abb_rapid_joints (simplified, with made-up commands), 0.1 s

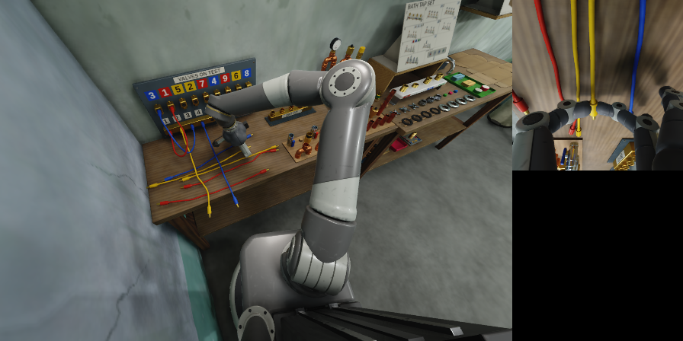R joints 25 51 67 106 -94 87 23, 588 139 30, 16 -26 -95, 93 36 6, 6, tips 0 -22 158, 30 109 168, 0 7 162, -30 95 177. Torso joints 634. Base. Camera 10 148 692, 56 -6 -83, -11 -99 0
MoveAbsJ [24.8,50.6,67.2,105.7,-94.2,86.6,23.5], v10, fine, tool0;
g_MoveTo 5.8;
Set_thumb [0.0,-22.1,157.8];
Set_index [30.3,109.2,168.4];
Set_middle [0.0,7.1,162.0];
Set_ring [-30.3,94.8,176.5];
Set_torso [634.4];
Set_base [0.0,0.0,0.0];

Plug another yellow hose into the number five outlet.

MoveAbsJ [24.8,50.4,67.2,105.6,-94.0,86.9,23.2], v20, fine, tool0;
g_MoveTo 0.0;
Set_thumb [0.0,-14.2,154.6];
Set_index [30.3,101.1,173.4];
Set_middle [0.0,-6.5,154.0];
Set_ring [-30.3,93.9,176.5];
Set_base [-0.1,0.0,0.0];
